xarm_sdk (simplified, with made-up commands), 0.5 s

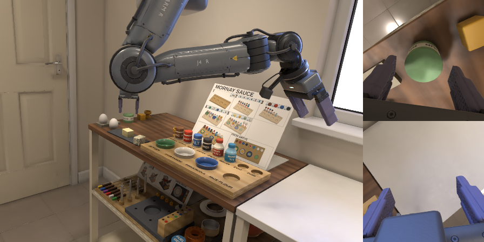R 372 -262 294, 61 -4 -79, 5 -100 9, 94. L -83 613 61, 0 0 -100, 99 -15 0, 77. Base. Camera -137 -888 453, 22 94 -27, 98 -20 9
right.set_servo_cartesian([372.5, -262.3, 294.2, 173.8, -37.4, 6.7])
right.set_gripper_position(850)
left.set_servo_cartesian([-82.8, 613.1, 61.4, 179.9, 0.1, 81.3])
left.set_gripper_position(698)
base.move(0.0, 0.0, 0.0)

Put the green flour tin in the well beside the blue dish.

right.set_servo_cartesian([372.5, -262.4, 294.4, 173.8, -37.4, 6.7])
left.set_servo_cartesian([-82.4, 612.8, 32.1, 179.9, -0.1, 81.3])
left.set_gripper_position(427)
base.move(0.0, -0.1, 0.0)
